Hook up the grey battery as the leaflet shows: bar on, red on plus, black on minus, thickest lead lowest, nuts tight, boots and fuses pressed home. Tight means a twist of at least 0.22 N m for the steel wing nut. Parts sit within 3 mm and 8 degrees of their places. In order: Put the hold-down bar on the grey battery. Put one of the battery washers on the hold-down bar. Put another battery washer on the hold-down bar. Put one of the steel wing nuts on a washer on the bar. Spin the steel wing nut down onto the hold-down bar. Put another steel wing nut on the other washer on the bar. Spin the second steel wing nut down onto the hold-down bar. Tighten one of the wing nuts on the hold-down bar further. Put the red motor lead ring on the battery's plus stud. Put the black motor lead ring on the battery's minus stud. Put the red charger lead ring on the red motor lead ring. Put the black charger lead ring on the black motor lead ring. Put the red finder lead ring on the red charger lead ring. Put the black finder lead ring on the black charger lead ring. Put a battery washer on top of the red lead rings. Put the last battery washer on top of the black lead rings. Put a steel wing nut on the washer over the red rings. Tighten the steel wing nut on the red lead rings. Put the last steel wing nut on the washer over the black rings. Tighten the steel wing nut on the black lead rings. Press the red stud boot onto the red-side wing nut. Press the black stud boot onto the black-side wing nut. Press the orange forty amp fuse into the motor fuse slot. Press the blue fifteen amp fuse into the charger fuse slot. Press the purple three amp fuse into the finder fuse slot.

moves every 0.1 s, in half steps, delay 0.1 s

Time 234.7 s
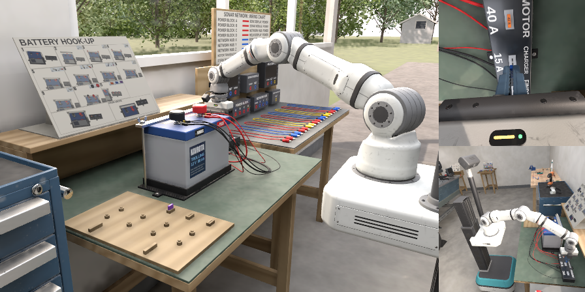C516 R497599624500600500415500553004e548510553

R498516500
hold
R500500498
hold
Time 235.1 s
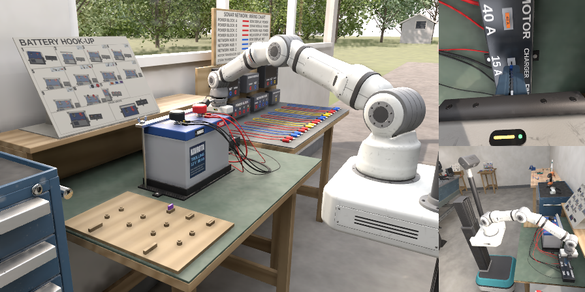C516 R497601624500600500415500553004e548511553

hold
R500502500
R500504500
R500506498
R500508498
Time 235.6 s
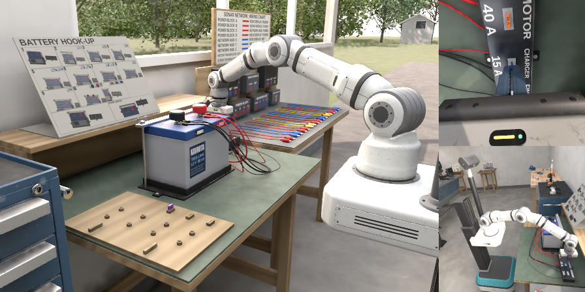C516 R497601624500600500415500553004e547511553

R500510500
R500510500
R500508500
R502510500
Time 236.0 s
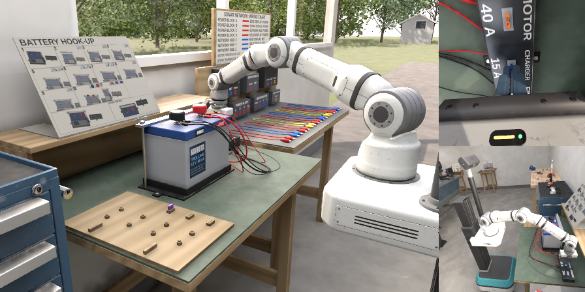C516 R497603624500600500415500553004e547512553

R502514500
R502516500
R502520498
R502522498
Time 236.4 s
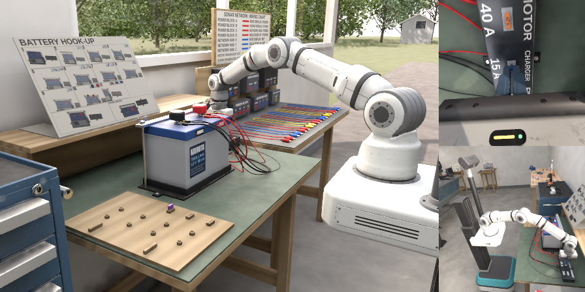C516 R497603624499600500415499553004e547512553

R502522500
hold
hold
R502506500
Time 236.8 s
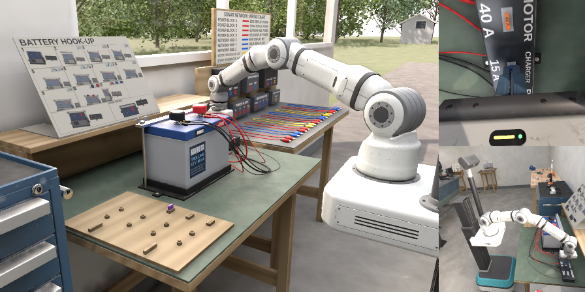C516 R497605624499600500415499553004e547513553

R502498498
hold
hold
hold
R500500498500500500512
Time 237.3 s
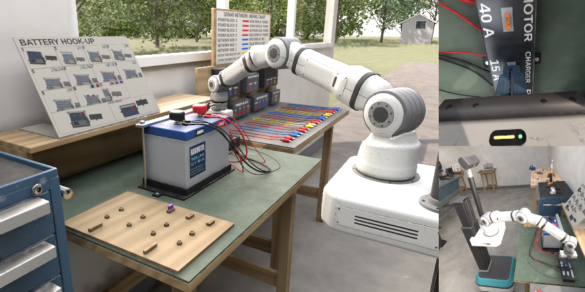C516 R497605624499600500415499553004e547512553

hold
hold
hold
hold
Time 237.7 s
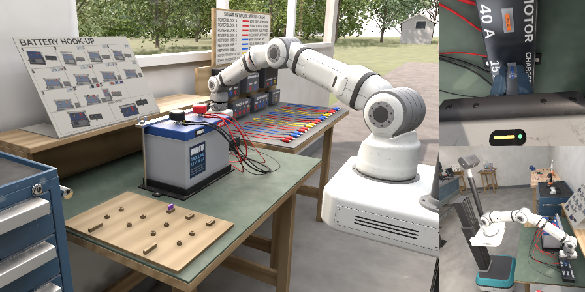C516 R497605624499600500415499553016e547512553

hold
R500480500
R500454496500502500500
R497418478500518500500
R491394460500536500500
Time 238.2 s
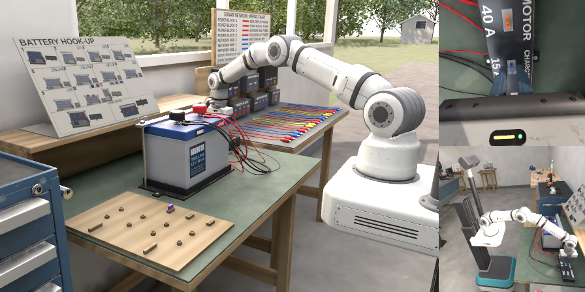C516 R497598623500600500417500555016e548506551

R488382448500550500500
R486382442498556500500
R484382437498558500500
R484384431498558500500
